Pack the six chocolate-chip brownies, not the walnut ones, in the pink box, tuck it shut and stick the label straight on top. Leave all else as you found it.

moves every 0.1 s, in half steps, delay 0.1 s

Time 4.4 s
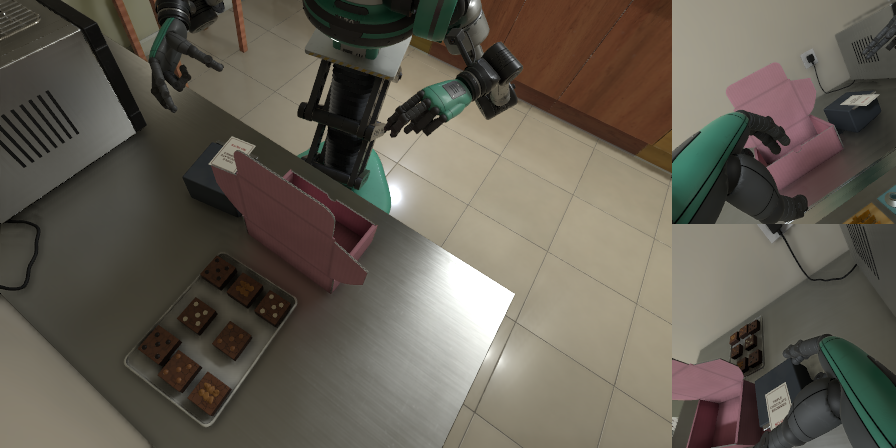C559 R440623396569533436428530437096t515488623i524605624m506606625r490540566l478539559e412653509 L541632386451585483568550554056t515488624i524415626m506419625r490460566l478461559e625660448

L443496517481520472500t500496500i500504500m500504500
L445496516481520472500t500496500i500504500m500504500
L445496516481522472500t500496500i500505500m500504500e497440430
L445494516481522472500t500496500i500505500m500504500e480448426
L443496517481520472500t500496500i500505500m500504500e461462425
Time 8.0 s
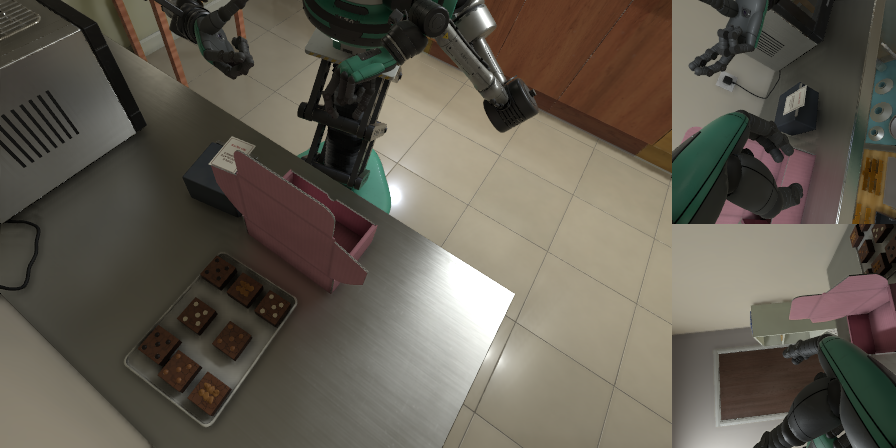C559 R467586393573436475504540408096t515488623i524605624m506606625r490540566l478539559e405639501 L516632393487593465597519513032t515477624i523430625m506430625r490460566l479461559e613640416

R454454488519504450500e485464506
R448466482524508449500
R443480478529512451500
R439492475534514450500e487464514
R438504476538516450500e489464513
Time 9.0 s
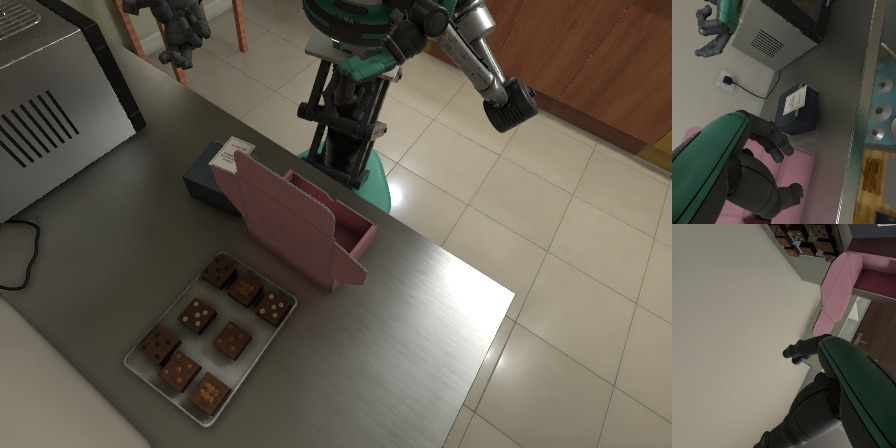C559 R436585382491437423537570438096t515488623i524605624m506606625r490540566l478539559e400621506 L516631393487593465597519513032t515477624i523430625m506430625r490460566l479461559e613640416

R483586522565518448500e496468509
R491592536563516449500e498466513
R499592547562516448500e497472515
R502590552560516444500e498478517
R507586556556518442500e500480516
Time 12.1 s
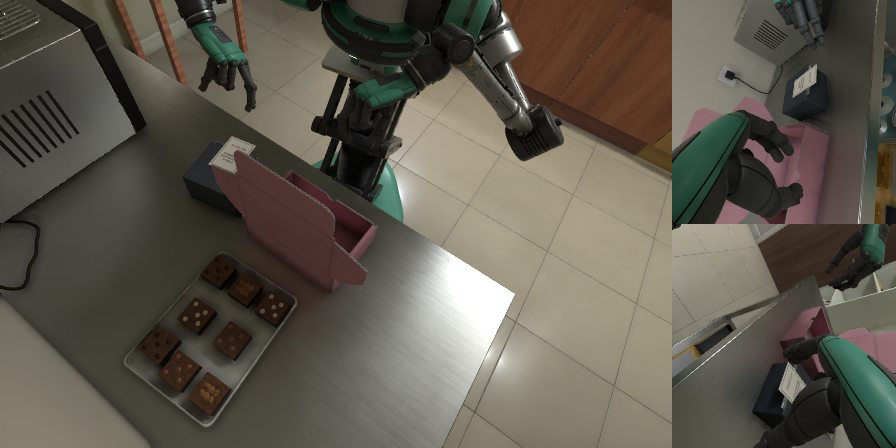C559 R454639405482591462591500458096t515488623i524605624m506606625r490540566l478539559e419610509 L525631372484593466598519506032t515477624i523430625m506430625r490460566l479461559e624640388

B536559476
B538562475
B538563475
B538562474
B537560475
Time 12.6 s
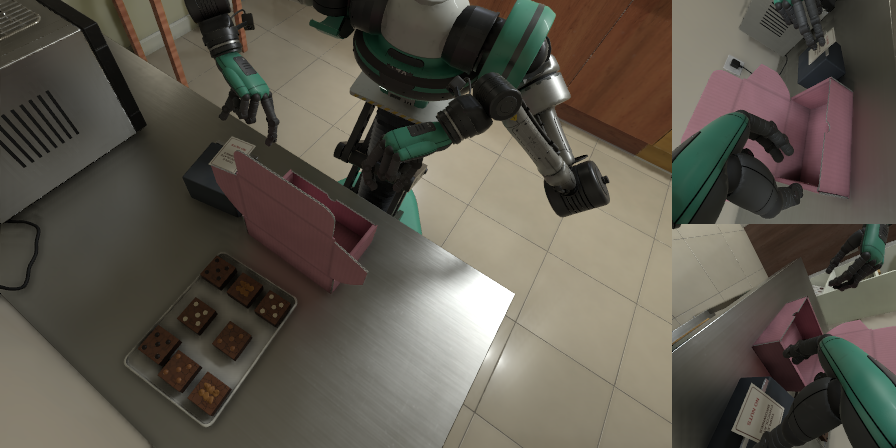C559 R467639382479591464587501450096t515488623i524605624m506606625r490540566l478539559e442610489 L536631343481593468598519497032t515477624i523430625m506430625r490460566l479461559e635640350

B535558476
B533554478
B530549480
B526543483
B522537485
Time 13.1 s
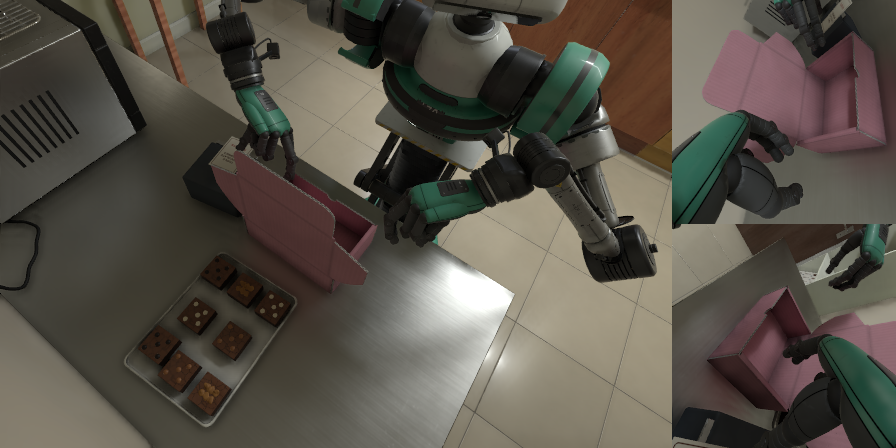C559 R477639361476591466583501444096t515488623i524605624m506606625r490540566l478539559e460610471 L542632317479593469598519489032t515477624i523430625m506430625r490460566l479461559e642640317

B517530488
B513522491
B507513495
hold
hold
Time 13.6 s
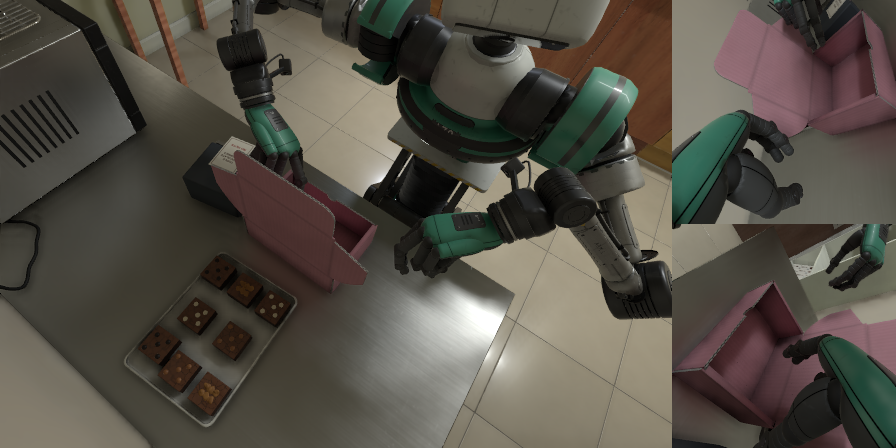C559 R480639354475591466581501441096t515488623i524605624m506606625r490540566l478539559e466610464 L544632308478593470597519487032t515477624i523430625m506430625r490460566l479461559e644640305

hold
hold
hold
L496504500500504500500
Rt500503501i500494501m500497500 L486508508499508498500
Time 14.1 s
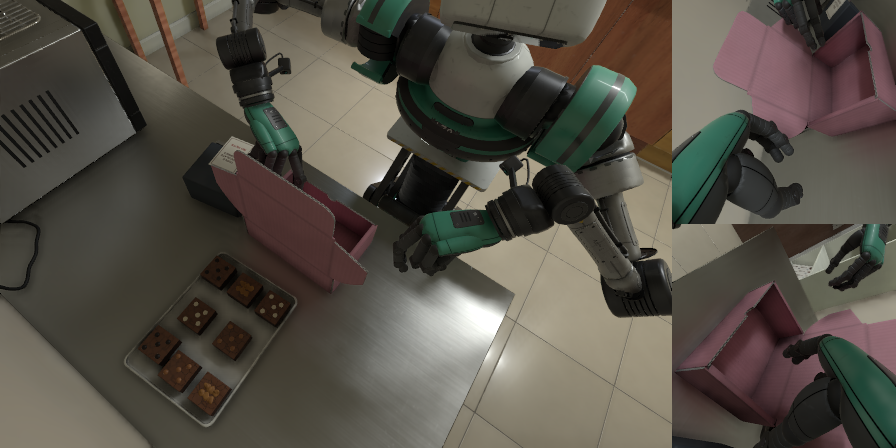C559 R480639354475591466581500441096t515488623i524605624m506606625r490540566l478539559e466610464 L544632309478593470597519486032t515477624i523430625m506430625r490460566l479461559e644640305

Rt500508501i500489501m500492500 L471516517498516497500
Rt500512501i500486501m500488500 L456526521498524497500
Rt500512501i500488500m500488500 L443534526498532497500
Rt500512500i500489500m500488500 L436540530497536495500
Rt500512500i500496500m500488500 L433540532497538495500
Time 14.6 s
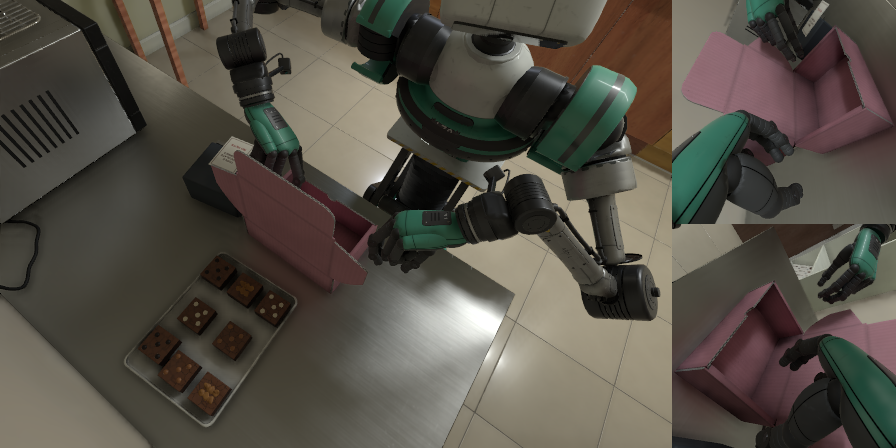C559 R480639354475591466581501441073t515502625i524588626m506592625r490540566l478539559e466610464 L532639314475593474592515464032t515477624i523430625m506430625r490460566l479461559e633644304

Rt500505500i500496500m500495500 L436540530495536496500
Rt500505500i500497500m500495500 L447546524496530498500
Rt500501500i500499500m500499500 L456548516498522497500
Rt500506500i500498500m500497500r500501498l501500499 L471550505499514498500
Rt500502500r500501500l501500500 L483546498t500496500i500503500m500503500
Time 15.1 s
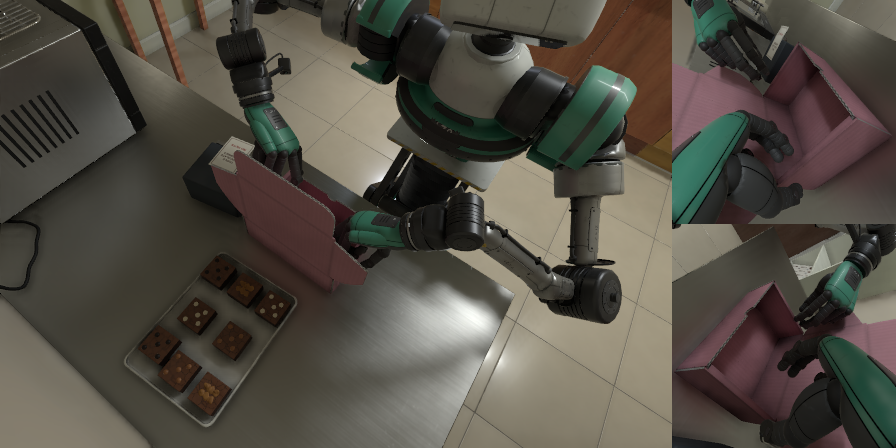C559 R480639355475591466581500441059t515510625i524584626m506584625r490540565l478539559e466610464 L519651320473594478581510443032t515477624i523430625m506430625r490460566l479461559e622648306

Rt500503500i500497500m500498500 L493536495t500494500i500505500m500505500
Rt500499500i500499500r500500501 L498524497t500494500m500505500
L501510497500500500500t500495500i500505500m500505500
Lt500496500i500505500m500505500
L500500500t500496500i500505500m500505500
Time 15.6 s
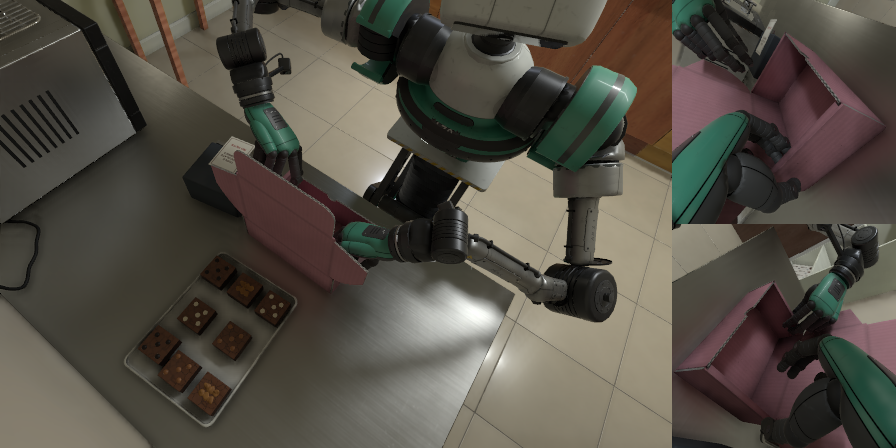C559 R480639355475591466581500441055t515512625i524582626m506582625r490541566l479539559e466610464 L518656319472594478581510442018t515470625i524437625m506437625r490460566l479461559e623650307

Lt500495500i500505500m500505500
L500500500t500495500i500505500m500505500
L503498498t500495500i500505500m500504500
L509498492t500498499i500501499m500501499
L516500488t500494498i499502499m500503498r500499498l500500498
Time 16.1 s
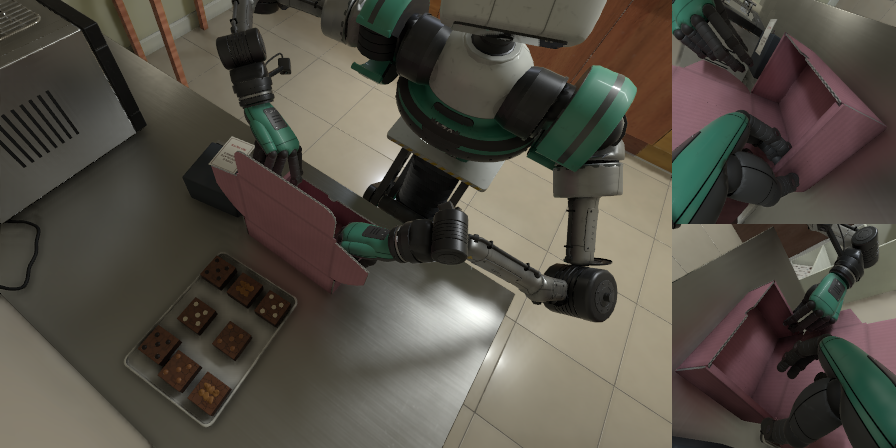C559 R480639355475591466581500441055t515512625i524582626m506582625r490540566l479539559e466610464 L518656318472594478581510442007t515465625i524443626m506442626r490460566l479461559e624650307

L528500481t501491496i499503498m500504497r500500497l501500497
L538498473t501492497
L548498467t501492497i500505498m499505498r500500497l501499497
L556500461r500500497
L563498454l500500498
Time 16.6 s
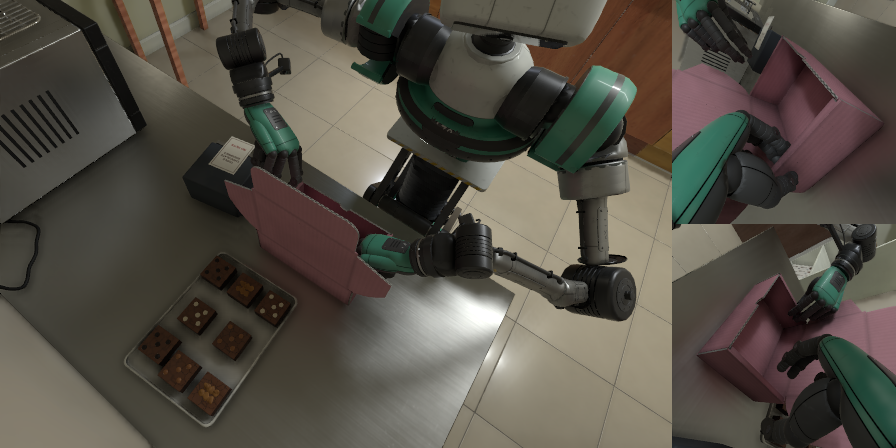C559 R480639355475591466581500441055t515512625i524582626m506582625r490540566l479539559e466610464 L529657311472593478581510442005t516463623i524443625m506442625r490460562l479460555e635649307

L569498451t500492498i499504499r500500497l500500498
L571500452
L571500452r500499497l500499498
L569500451
L563498454500500500500t500494498i499503499m500503499
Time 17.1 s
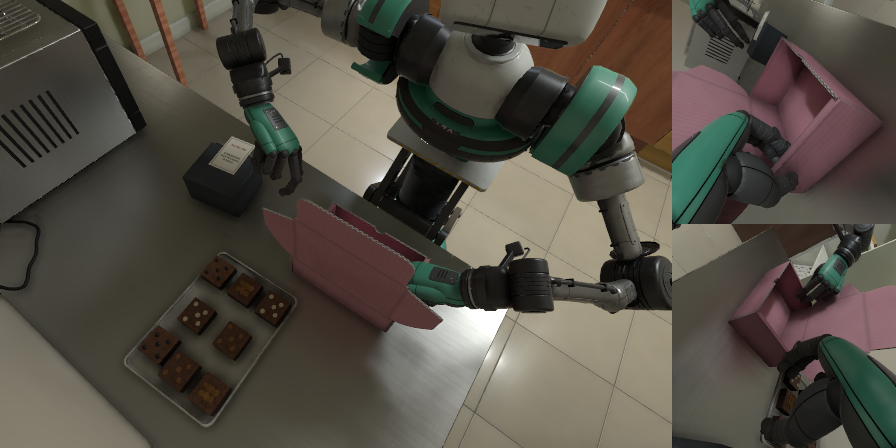C559 R480639355475591466581500441055t515512625i524582626m506582625r490540566l479539559e466610464 L546656299472593478581510442005t515463624i524442625m506442625r490459558l479459553e653643311

L551500464t500498500i500501500m500501500r500500501
L536500474t500501500i500499500m500499500r500501501l500501501
L518500487t500501500i500499500m500499500
L507500496t500502500i500498500m500498500
L502500499t500502500i500497500m500497500
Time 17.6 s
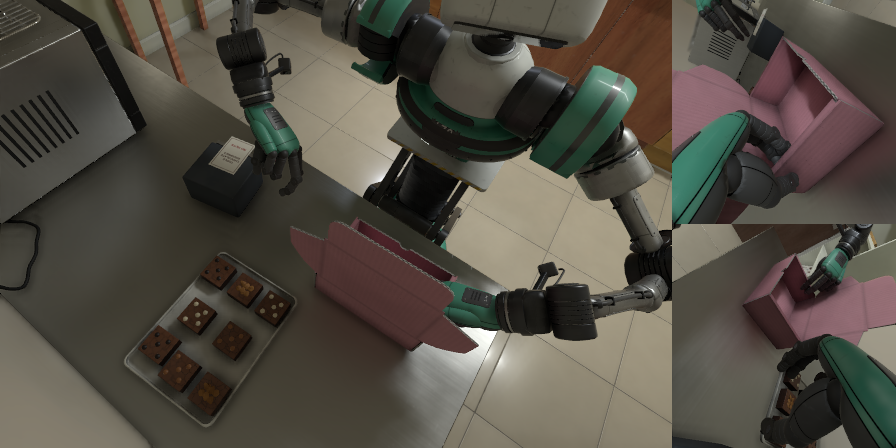C559 R480639355475591466581500441055t515512625i524582626m506582625r490540566l479539559e466610464 L554656293472593478581511442009t515465624i524441625m506441625r491460559l478460553e660640313

Lt500506500i500494500m500494500r500500501l500500501
Lt500510500i500490500m500490500r500500502l500500503
Lt500509500r499499504
Lt500507500r500499504l500500503
Lt500503500r500500504
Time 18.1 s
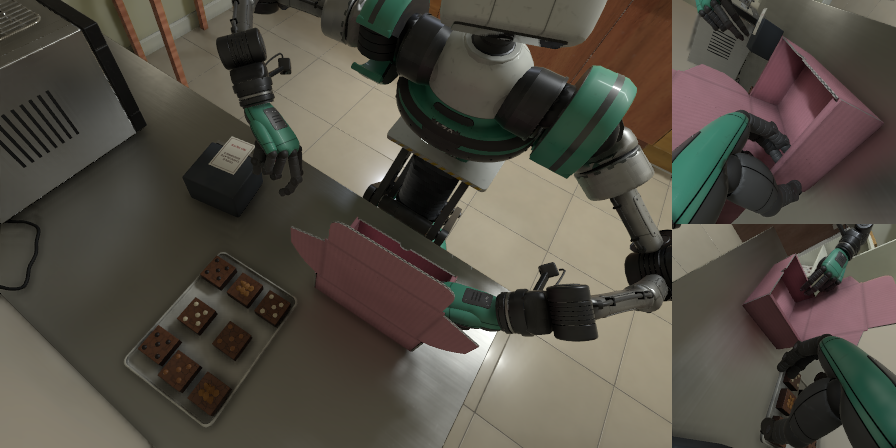C559 R480639355475591466581500441055t515512625i524582626m506582625r490540566l479539559e466610464 L555656293472593478581510442029t515475624i524431625m506430625r490459562l478460556e660640313

Lr500500502l500500502
Lr500500502
Lr500500502
R499498503 L499498503l501500501
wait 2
Ll500501501
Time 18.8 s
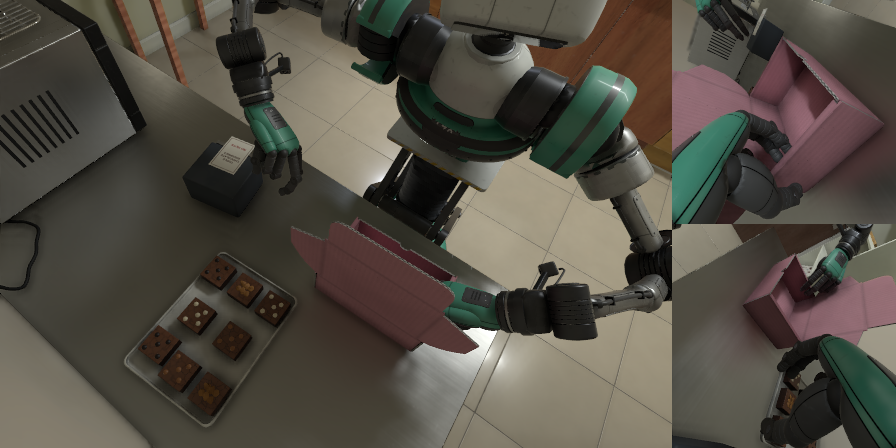C559 R480639355475591466581500441055t515512625i524582626m506582625r490540566l479539559e466610464 L554656293472593478581510442031t515477624i524430625m506430625r490460566l479461559e660640313

hold
R497500495 L500496500
R492502486 L501490502
R479506468500498500500 L504478502
R464508449500496500500 L506464503499500503500
R450510430502496499500 L513460499500498507500
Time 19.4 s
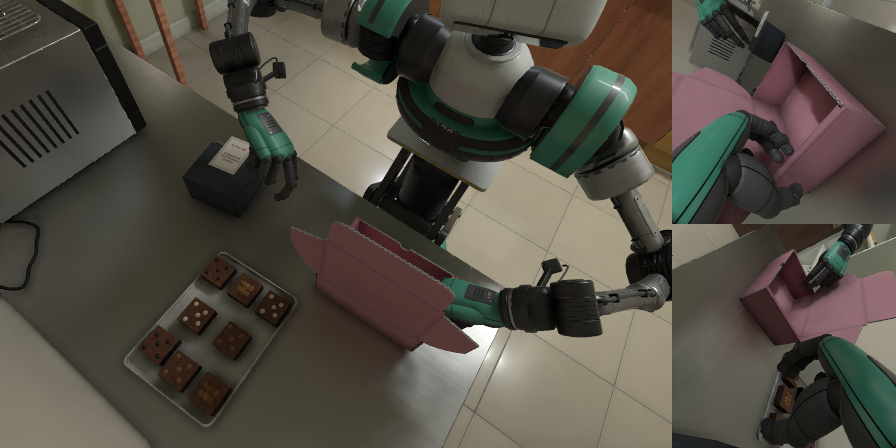C559 R476640349476591466582500443055t515512625i524582626m506582625r490540566l479539559e464611458 L555652293471593478581511442031t515477624i524430625m506430625r490460566l478461560e660639312

R442512416502496499500 L522464494499496514500
R441514414500494500500t500501500 L531476489499494522500e562464531
R449514423e489504421 L533488485499492526500e573452543
R455512434500496500500e494500430 L533496485497492527500t500499500e561478550
R460516442 L535500484496492530500e537540560
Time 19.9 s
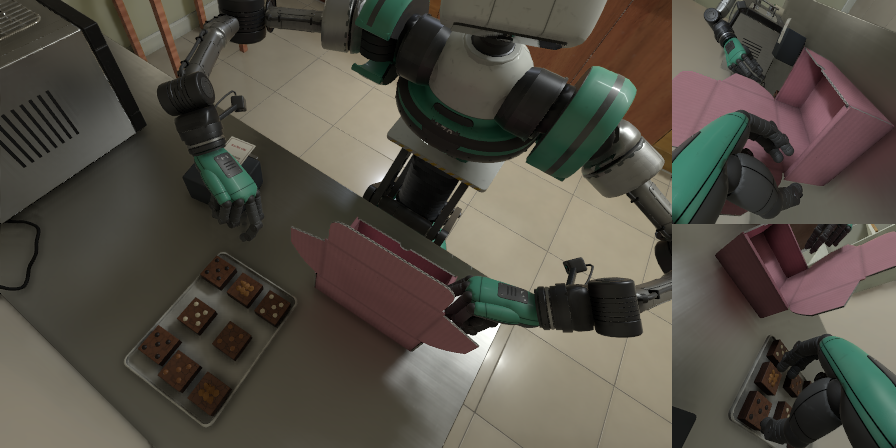C559 R462643329478591466584500446055t515512625i524582626m506582625r490540566l479539559e460612437 L561646291456586474580525446031t515476624i524430625m506430625r490460566l478461560e674631320

R462532450500498500500 L540506481497492534500i500501500m500501500e518592575
R473536465498498501500 L541518479497490532500
R487534482 L533534481497490527500
R497522495 L515552486498494520500
R500510500 L499562491
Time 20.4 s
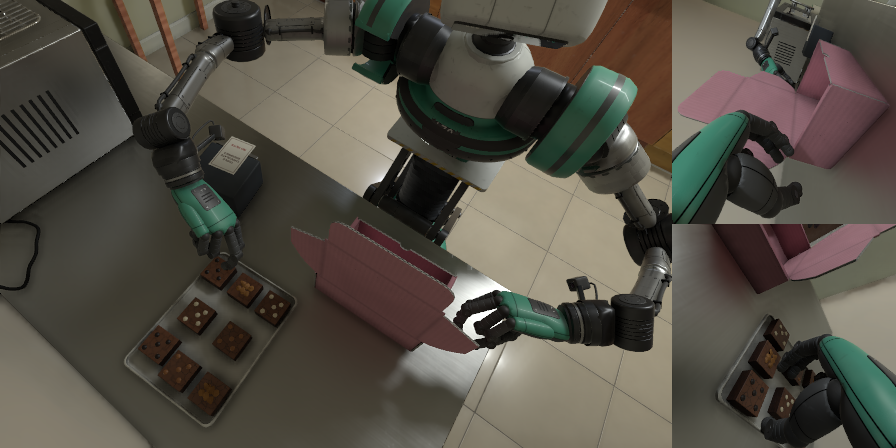C559 R456651321479591465585500447055t515512625i524582626m506582625r490540566l479539559e460615428 L568652286437571469575544451030t515476624i524431625m506431625r490460566l478461560e675653338

L493556495499498503500
L492540498
L496522500500500500500
hold
hold
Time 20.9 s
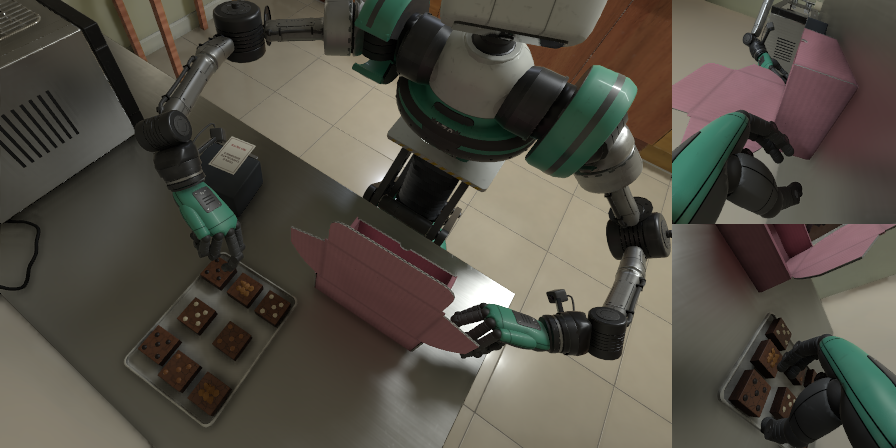C559 R456652321479591465585500447055t515512625i524582626m506582625r490540566l479539559e460615429 L567661285436570468574545451029t515476624i524431625m506431625r490460566l478461560e673657341

hold
R500512496
R498526492500498500500
R496546486
R494556482500498500500
R496552486t500505500i500498500m500498500r500500499l500500499
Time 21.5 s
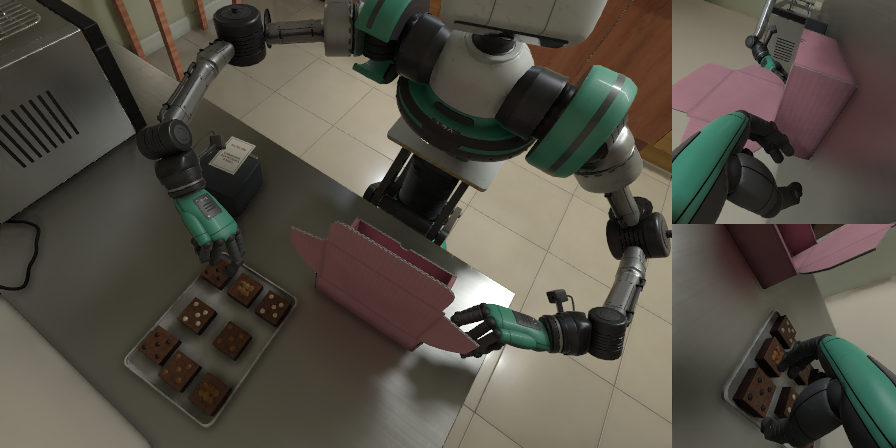C559 R456658319479591465585500448055t515512625i524582626m506582625r490540566l479539559e460619426 L567661285436570468575545451029t515476624i524431625m506431625r490460566l478461560e673657341

R498538492t500502500r500500501l500501500
R499520498t500504500i500495500m500495500l500500501
R500508500t500504500i500495500m500495500r500500501l500500501
Ri500495500m500495500
R500500500t500504499i500498499m500498499r500500499l500500499
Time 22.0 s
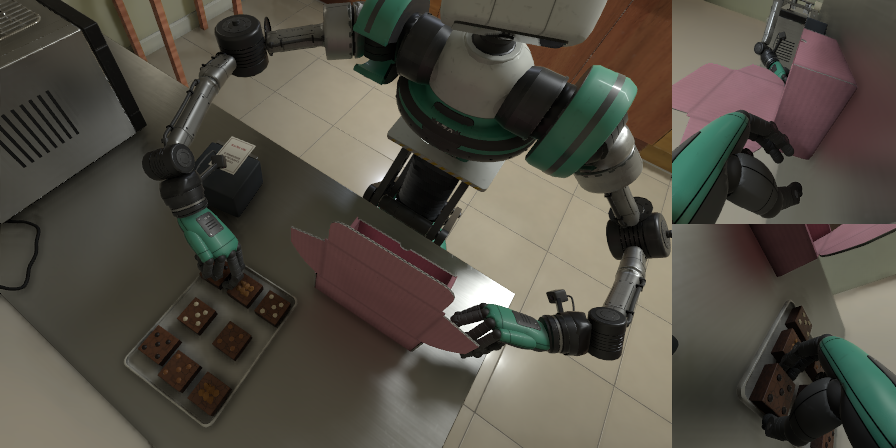C559 R455665317479591465586500448046t515516625i524578626m506578626r490540566l479539560e461621425 L567661285436570468575545451029t515476624i524431625m506431625r490460566l478461560e673657341

Rt500508499i500496499m500496499r500500497l501500497
hold
Rr500500497
Rr500500497l501500497
R501492502t500507499
R502480503r500500497
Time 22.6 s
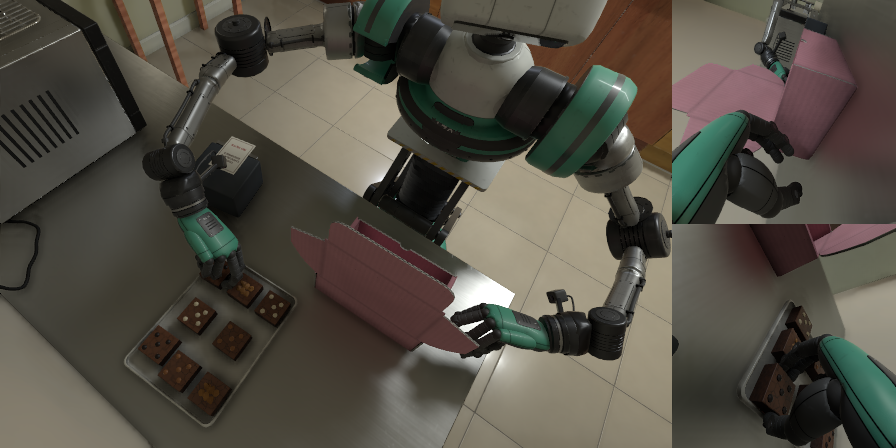C559 R455665317479591465586500448044t515518624i524577625m506577625r490540562l479539555e461621425 L567661285436570468575545451029t515476624i524431625m506431625r490460566l478461560e673657341

R503462505r500500497l500501498
R505452509t500507499
R505456509r500501498l500501498e497478506
R503470505
R501484502l500501499
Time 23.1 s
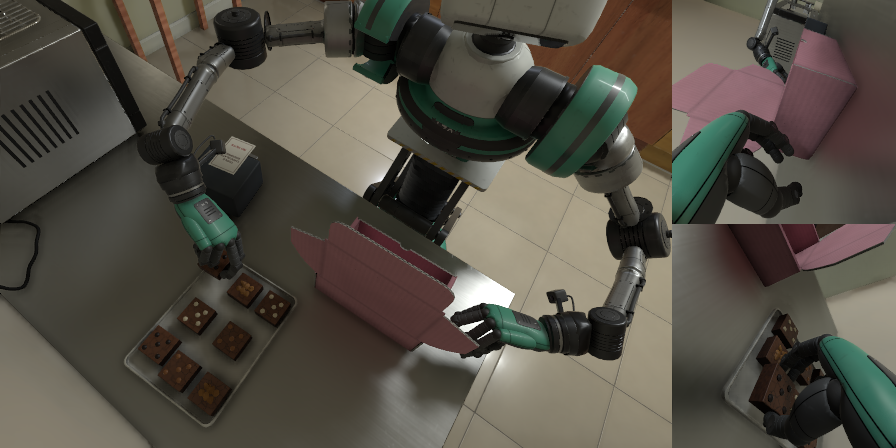C559 R456655319479591465586500448044t515518624i524577625m506577625r490541559l479540553e460617427 L567661285436570468574545451029t515476624i524431625m506431625r490460566l478461560e673657341

Rr499501499
hold
Rr500501499
R503498501r500501499
R507492496 L498500501
R515482494500502500500 L497502502
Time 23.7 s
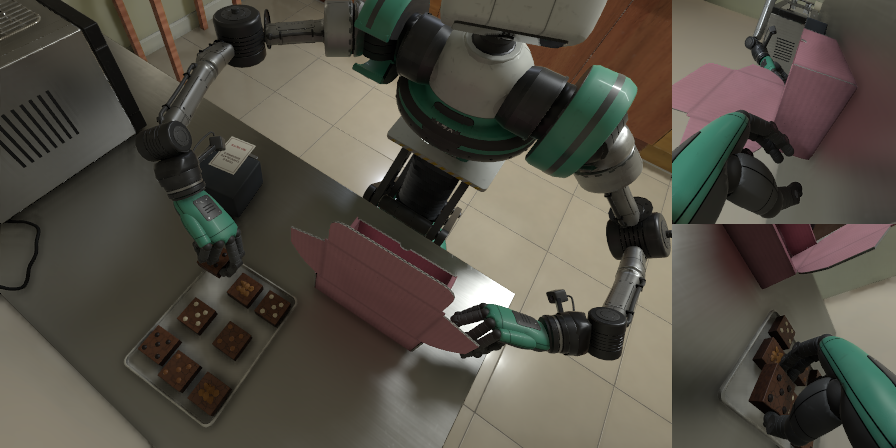C559 R457654319479591465586500448044t515518624i524577625m506577625r490542557l479541552e460616426 L567661285436570468575545451029t515476624i524431625m506431625r490460566l478461560e673657341

R529470495500504500500 L493504504
R543460503501506502500 L491504505
R555460523 L490506506e502498496
R564466546500504500500 L488506507
R568474569 L490506506
